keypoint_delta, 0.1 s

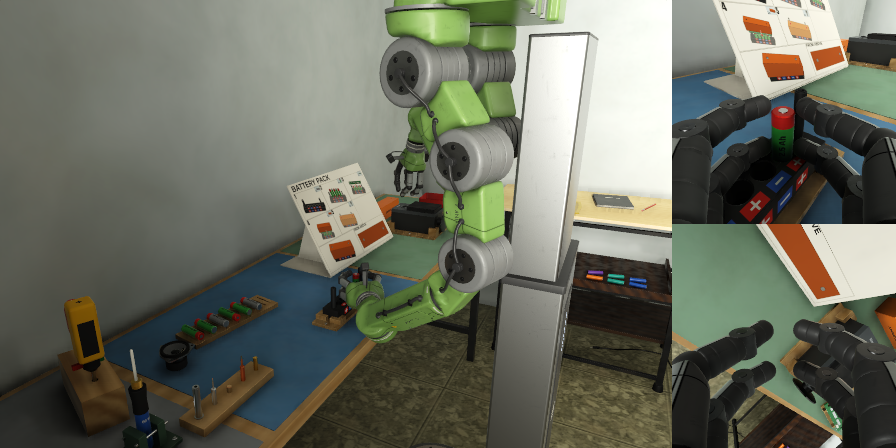R 221 383 1551, -12 94 32, -32 -34 88, 14, tips 18 -15 147, 18 15 146, -18 15 147, -18 -15 146. L 46 537 1190, -14 6 99, 99 0 14, 18, tips 18 16 145, 18 -18 146, -18 -17 146, -18 15 145. Base. Camera 599, 0 30 95, 100 2 0

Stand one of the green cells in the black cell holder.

R500500500501501496498498504t500500500i500500500m500500500r500500500 L501499500504501500495501499t500501500i500499500m500500500r500500500 B500500500
